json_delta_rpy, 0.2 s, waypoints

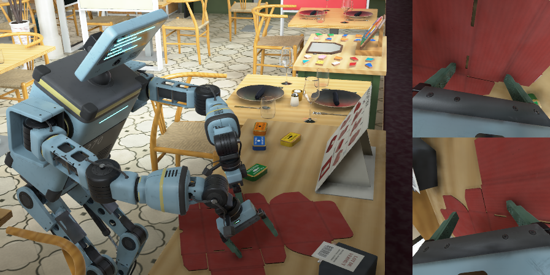R 782 -210 827, 46 27 -85, -72 -45 -53, 109. L 623 40 796, 15 9 -98, -53 85 0, 110. Base. Camera 1196 -1307 1692, -41 81 -42, 90 44 -4

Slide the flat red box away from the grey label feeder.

{"right": {"position": {"x": -32.9, "y": -5.1, "z": -9.7}, "rotation": {"roll": 0.1, "pitch": 0.4, "yaw": -0.8}, "grip": 1.00}, "left": {"position": {"x": -14.2, "y": 6.9, "z": -11.0}, "rotation": {"roll": 0.2, "pitch": 0.5, "yaw": -4.2}}, "base": {"forward": 0.0, "left": -0.4, "turn_left": 0.0}}
